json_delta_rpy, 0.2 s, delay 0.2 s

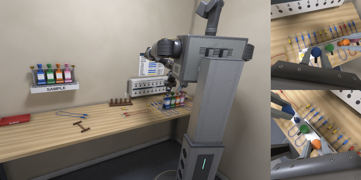R 571 -69 985, 6 49 -87, 99 -13 -1, 31. L 520 53 1011, 49 -6 -87, -12 -99 0, 30. Base. Camera -844 520 1477, 94 -9 -33, -8 -100 5

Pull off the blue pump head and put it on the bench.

{"right": {"position": {"x": 0.3, "y": 0.4, "z": 1.4}, "grip": 0.00}, "left": {"grip": 0.00}}
